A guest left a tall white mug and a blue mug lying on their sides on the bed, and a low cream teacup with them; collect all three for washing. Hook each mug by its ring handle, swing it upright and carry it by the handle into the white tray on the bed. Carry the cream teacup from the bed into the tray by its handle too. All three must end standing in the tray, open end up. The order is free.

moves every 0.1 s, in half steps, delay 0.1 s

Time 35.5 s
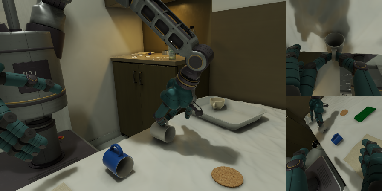C516 R426548385567566534505542409202t500381732i537616735m500616735r463616735e326387367 L520592458467583545424505435000t500513731i537367729m500490733r463364727e471447455

L498492501t500490496i500504501m500516493r500506503
L498486501i500504501m500517493r500508504
L500476500t500490496i500505502m500517492r500507503
L500462500t500489496i500505502m500518492
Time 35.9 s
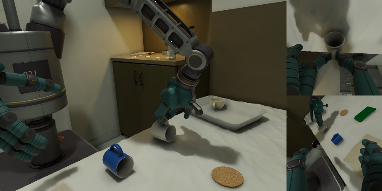C516 R426548385567566534505542409202t500381732i537616735m500616735r463616735e326387367 L520591458467583545424505435000t500512730i537371730m500492733r463371730e471446455

L500446500t500489495i500504502m500515493r500504502e493468493
Re503506498 L498432501t500488494m500518491r500502501e493460493
L499436503t500486493m500521489e496464498
L500450500t500485493m500522488e500480500
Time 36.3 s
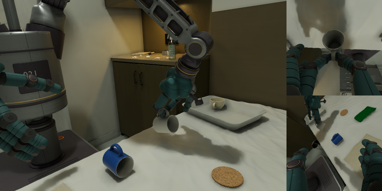C516 R426548385566566534505542409202t500381732i537616735m500616735r463616735e326387368 L520582458467583545424505435000t500510730i537375732m500494732r463375732e470436453

L498472501m500523488e499502498
L498486501
hold
hold
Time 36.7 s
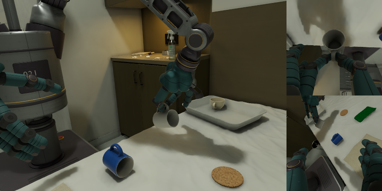C516 R426548384567566534505542409202t500381732i537616735m500616735r463616735e326387367 L519576458467583545424505435000t500510730i537376732m500494732r463376732e469431452

hold
hold
L508490505497496499500
L518484510495492496500
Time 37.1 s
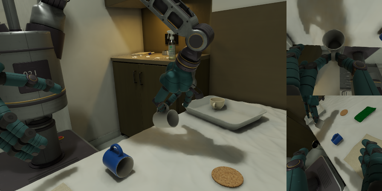C516 R426548385567566534505542409202t500381732i537616735m500616735r463616735e326387367 L520576458467583545424505435000t500510730i537376732m500494732r463376732e469431453

L536474518489488490500
L550468524484484486500
L563462530482478483500
L569464533480476479500
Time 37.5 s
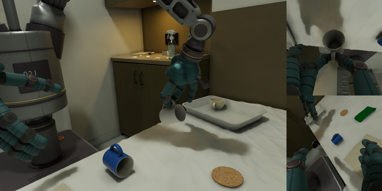C516 R426548385567566534505542409202t500381732i537616735m500616735r463616735e326387367 L528572461469589535431505427000t500510730i537376732m500494732r463376732e472424457

L574468532481476476500
L571474532483476475500
L571480532484476474500
L570486530484474474500
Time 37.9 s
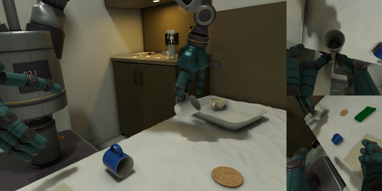C516 R426548385567566534505542409202t500381732i537616735m500616735r463616735e326387367 L542567467478596520445505417000t500510730i537376732m500494732r463376732e478411467

L569490533486474473500
L569494533488476472500
L567498529490476471500
L569504528491476470500
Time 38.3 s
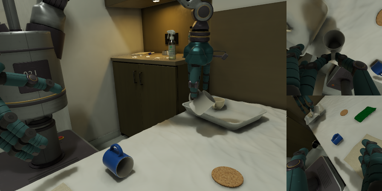C516 R426548385566566534505542409202t500381732i537616735m500616735r463616735e326387367 L560567474496600506464504407000t500510730i537376732m500494732r463376732e481404476

L566510528494476471500
L568512527494476471500
L566516528495476468500
L566520528495476468500
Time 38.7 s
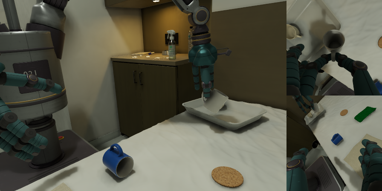C516 R426548385566566534505542409202t500381732i537616735m500616735r463616735e326387367 L576570480515599502483505402000t500510730i537376732m500494732r463376732e484404480

L567524525497476469500
L568526527499476468500
L566526523501476467500
L567526525502476468500
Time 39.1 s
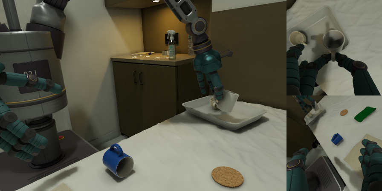C516 R426548385566566534505542409202t500381732i537616735m500616735r463616735e326387367 L591576486535594505502504400000t500510730i537376732m500494732r463376732e486410480

L566528520504476467500
L566532523505476466500
L556544515506480471500
L546554514506484475500e468642447
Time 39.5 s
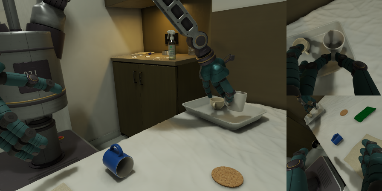C516 R426548385566566534505542409202t500381732i537616735m500616735r463616735e326387367 L605583492549586513519504402000t500510730i537376732m500494732r463376732e484427472

L528558504505490481500e471626464
L512552500503496486500e478602479
L501540497e484572489
R498496501 L496528498e491548496
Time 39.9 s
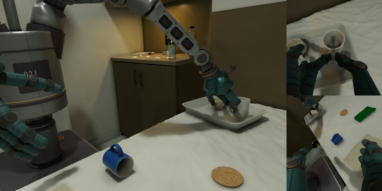C516 R426548385566566534505542409202t500381732i537616735m500616735r463616735e326387367 L613596494556580521529504404000t500510730i537376732m500494732r463376732e480450466

L495514496e492534495
Le492518495
hold
hold
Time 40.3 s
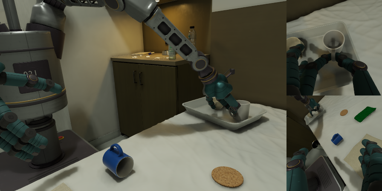C516 R426548385566566534505542409202t500381732i537616735m500616735r463616735e326387367 L613599494558579520528504404000t500510730i537376732m500494732r463376732e479456465

hold
L498498501501500497500
L498502501502500496500
L496506500505500497500
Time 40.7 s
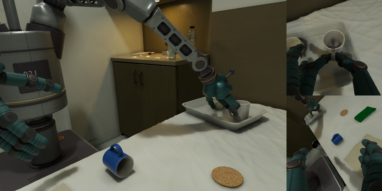C516 R426548385566566534505542409202t500381732i537616735m500616735r463616735e326387367 L613600494558579521528504404000t500510730i537376732m500494732r463376732e479456465

L497506499505500497500
L497506499505498497500
L496508500
L496494500500500500500
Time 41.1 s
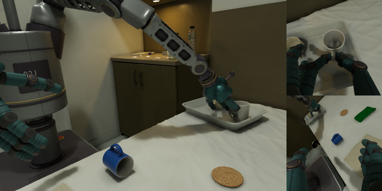C516 R426548385566566534505542409202t500381732i537616735m500616735r463616735e326387367 L613602494559577524529507405000t500510730i537376732m500494732r463376732e476463463

L499490503499502498500
hold
hold
hold
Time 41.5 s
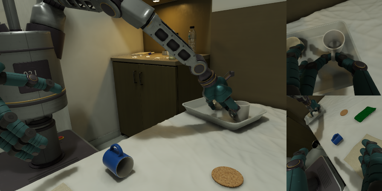C516 R426548385566566534505542409202t500381732i537616735m500616735r463616735e326387367 L613601494559577523528507404000t500510730i537376732m500493733r463376732e476462463

hold
L498494501499498510500t500489495i500491495m500518491r500491495
L501496502495498522500t500498499i500478488m500505498r500478488
L504494502492498526500t500505501i500473485m500495501r500470482
L505494504491498524500t500511501i500474484m500489501r500475484
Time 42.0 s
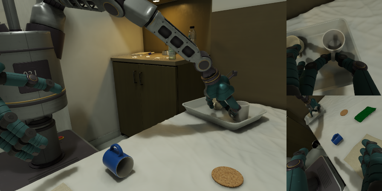C516 R426548385566566534505542409202t500381732i537616735m500616735r463616735e326387367 L613602494551583522529508405000t500512731i537362725m500491734r463361725e479461466

L504494502493500519500t500515501i500482486m500485501r500482487
L502494503495500515500t500516501i500489491m500485501r500490492
Lr500494494
L499494503497502502500r500497497
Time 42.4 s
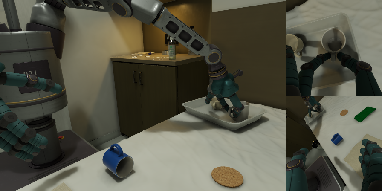C516 R426548385566566534505542409202t500381732i537616735m500616735r463616735e326387367 L613602494541589520529508405018t500524732i537343713m500478735r463339710e485461475

Li500495495m500498500
L498494501
hold
Li500494495
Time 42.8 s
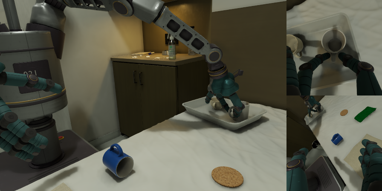C516 R426548385566566534505542409202t500381732i537616735m500616735r463616735e326387367 L613602494540590518528507404029t500531732i537340711m500473735r463336707e486460476

Li500496496
L496496500i500495495
Li500499499
hold
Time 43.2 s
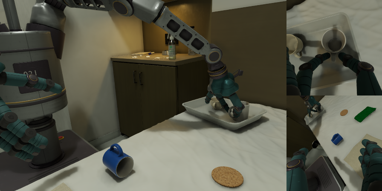C516 R426548385566566534505542409202t500381732i537616735m500616735r463616735e326387367 L613602494540590518528507404029t500531732i537336707m500473735r463336707e486460476

hold
L493484497
L488470496
L479444489
L468428487501500502500
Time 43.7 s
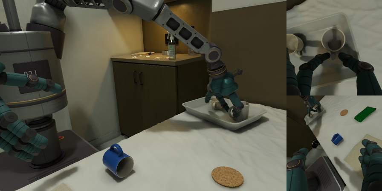C516 R426548385566566534505542409202t500381732i537616735m500616735r463616735e326387367 L612600493540590518528507404029t500531732i537336707m500473735r463336707e485456474

L451428474500504507500
L436440464500508512500
L424456453498514515500
L416470446498518520500
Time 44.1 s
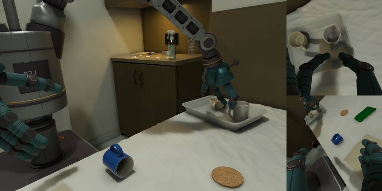C516 R426548385567566534505542409202t500381732i537616735m500616735r463616735e326387367 L604588489539591516525506403029t500531732i537336707m500473735r463336707e482437467

L412478444499520522500
L411482442499520522500
L411482439497520523500
L412482441498520524500
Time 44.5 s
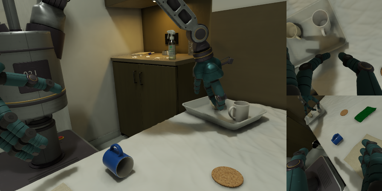C516 R426548385566566535505542409202t500381732i537616735m500616735r463616735e326387367 L584582475530595509508507401029t500531732i537336707m500473735r463336707e478421464

L411482439500522523500
L410486440502522522500
L410486438502520522500e473494472
L410488440503520524500e472500470
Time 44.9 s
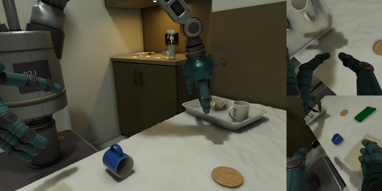C516 R426548385567566534505542409202t500381732i537616735m500616735r463616735e326387367 L564579462518598505491507401029t500531732i537336707m500473735r463336707e473412461

L411490439505522523500
L411490439505522523500
L409492439505522523500
L410492438505522520500
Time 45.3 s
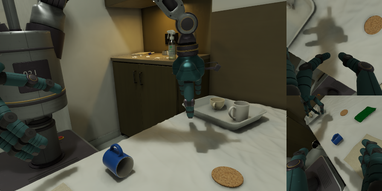C516 R426548385567566534505542409202t500381732i537616735m500616735r463616735e326387367 L548578450506600506476507403029t500531732i537336707m500473735r463336707e466409454

L409492436505522520500
L409492436508522521500
L411494439510522520500
L410496438510522520500
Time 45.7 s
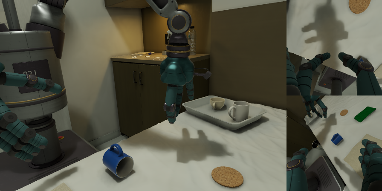C516 R426548385567566534505542409202t500381732i537616735m500616735r463616735e326387367 L526576435492599511458507409029t500531732i537336707m500473735r463336707e458409447

L410494438509522518500
L409494436509522518500e459538464
L408494437510522517500
L408496437511522519500
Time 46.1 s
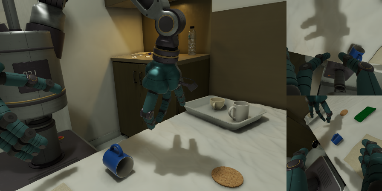C516 R426548385567566534505542409202t500381732i537616735m500616735r463616735e326387367 L506575421483596520443507418029t500531732i537336707m500473735r463336707e449413440

L409496436510522517500
L411496439512522516500
L417496445511520514500
L432496455510516513500
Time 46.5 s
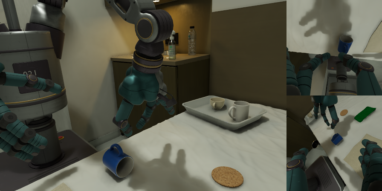C516 R426548385567566534505542409202t500381732i537616735m500616735r463616735e326387367 L487575408477592532429506429030t500531732i537336707m500473735r463336707e439422432

L452496468505512509500
L471498483502506508500
L487498494500502504500
hold
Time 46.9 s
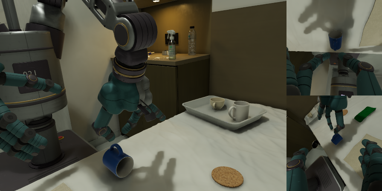C516 R426548384567566534505542409202t500381732i537616735m500616735r463616735e326387367 L476574400475588540423506437030t500531732i537336707m500473735r463336707e434429429

L499498503
hold
hold
hold
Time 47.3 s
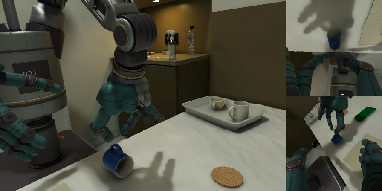C516 R425548384567566534505542409202t500381732i537616735m500616735r463616735e326387367 L475574400474588540422506437030t500531732i537336707m500473735r463336707e435430429

L502496503
L505498504
hold
hold
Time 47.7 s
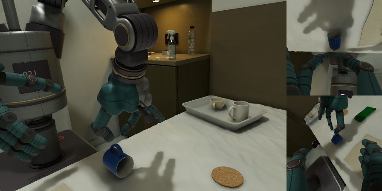C516 R426548384567566534505542409202t500381732i537616735m500616735r463616735e326387367 L476574400474588539422506437030t500531732i537336707m500473735r463336707e435430429

hold
L499508505t500499500m500501500
L496522509500498500500
L495542515500496500500
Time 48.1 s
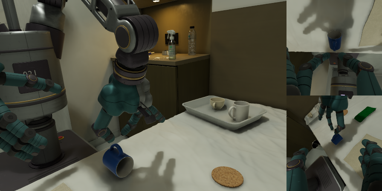C516 R426548385567566534505542409202t500381732i537616735m500616735r463616735e326387367 L476576401474588540423506437029t500530732i537336707m500473735r463336707e435430429

L493552516499496498500
L492552517
L490546518497498499500
L491536515
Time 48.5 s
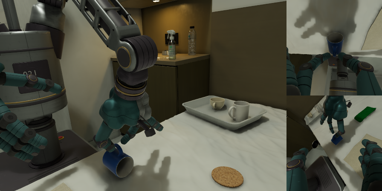C516 R426548384567566534505542409202t500381732i537616735m500616735r463616735e326387367 L474587404473588539424506435028t500530732i537336707m500473735r463336707e436437429

L492524514e498524497
L495512508
hold
hold
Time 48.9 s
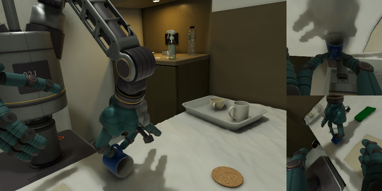C516 R425548385567566534505542409202t500381732i537616735m500616735r463616735e326387368 L473593406473588539424505435028t500530732i537336707m500473735r463336707e436440429

L501494502500500500500t500497500m500504500
Lt500495500m500506500
Lt500495500
L499498503t500495500m500506500
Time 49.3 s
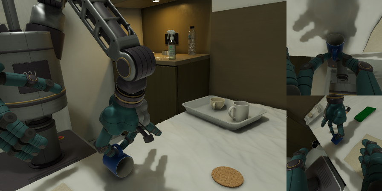C516 R426548384567566534505542409202t500381732i537616735m500616735r463616735e326387368 L473592405473588539424506435023t500528732i537336707m500476735r463336707e436440429

Lt500495500m500506500
Lt500495500m500506500
Lt500495500m500506499
Lt500495500m500506499
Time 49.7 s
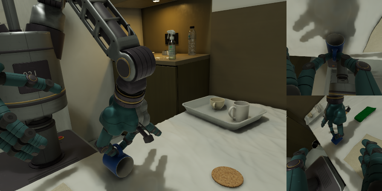C516 R426548384567566534505542409202t500381732i537616735m500616735r463616735e326387368 L473592405473588539424506435009t500521732i537336707m500484735r463336707e436440429

Lt500495500m500506500
Lt500495500
Lt500495500
Lt500495500
